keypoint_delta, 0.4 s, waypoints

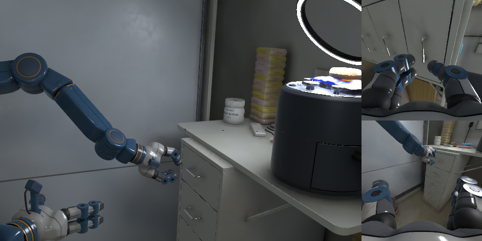R -224 377 683, 32 7 94, 95 1 -33, 115, tips 0 -72 116, 15 70 117, -15 70 117. L -6 426 1051, 82 44 37, 40 -90 18, 19, tips 0 22 116, 15 -20 117, -15 -20 117. Camera 516, 1 25 97, 100 -5 0

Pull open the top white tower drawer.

R500500500 L558529525501495502497503500t500501500i500500500m500500500
